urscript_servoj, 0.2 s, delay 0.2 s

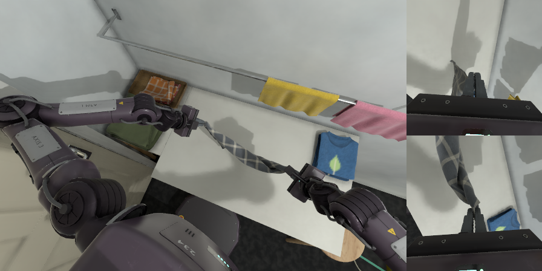R joints 99 50 -120 118 -44 -16 57, 468 -126 278, 32 26 -91, 94 2 34, 3. L joints 95 90 -121 130 -35 -21 31, 427 275 285, 50 -22 -84, 87 15 48, 2. Torso joints 930. Base. Camera 238 36 988, 20 26 -94, 61 -79 -9
servoj([1.7270, 0.8750, -2.1022, 2.0637, -0.7635, -0.2822, 0.9968]) # right
rq_move(247) # right
servoj([1.6642, 1.5750, -2.1181, 2.2678, -0.6089, -0.3666, 0.5352]) # left
rq_move(250) # left
set_torso([0.930])
set_base([0.000, 0.000, 0.0000])

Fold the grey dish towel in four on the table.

servoj([1.7725, 1.0280, -2.1672, 2.1281, -0.7524, -0.2967, 0.9607]) # right
rq_move(253) # right
servoj([1.7299, 1.3902, -2.1908, 2.2384, -0.5792, -0.3839, 0.6110]) # left
rq_move(255) # left
set_base([0.001, 0.010, 0.0695])
